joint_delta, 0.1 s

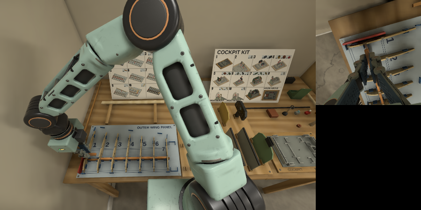R joints -24 45 57 109 -48 53 14, 218 425 949, 0 0 -100, 100 0 0, 7. Torso joints 406. Base. Head -1 52. Camera -5 134 1536, 62 -1 -78, -1 -100 0

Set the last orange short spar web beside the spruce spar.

R489511484504486484511493 B500500500
